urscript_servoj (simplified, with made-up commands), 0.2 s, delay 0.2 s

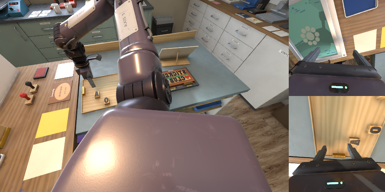R joints -26 119 -3 94 -57 23 77, 416 -524 931, 0 -1 -100, -51 86 -1, 70. L joints 121 18 -115 90 -75 29 160, 507 70 1037, 0 0 -100, 0 -100 0, 110. Torso joints 722. Base. Head -85 53. Camera 62 -77 1424, 5 -59 -80, -100 -9 0
right: servoj([-0.4485, 2.0838, -0.0463, 1.6488, -0.9903, 0.4062, 1.3454])
right: rq_move(93)
left: servoj([2.1125, 0.3122, -2.0030, 1.5768, -1.3176, 0.5083, 2.7883])
left: rq_move(0)
set_torso([0.722])
set_base([0.000, 0.000, 0.0000])
set_head([-1.4816, 0.9300])

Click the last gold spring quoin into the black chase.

right: servoj([-0.7650, 2.2012, 0.2257, 1.5233, -0.9351, 0.4641, 1.6089])
left: servoj([2.1149, 0.3121, -1.9998, 1.5816, -1.3194, 0.5088, 2.7931])
set_base([0.000, 0.000, -0.0002])
set_head([-1.4797, 0.9302])
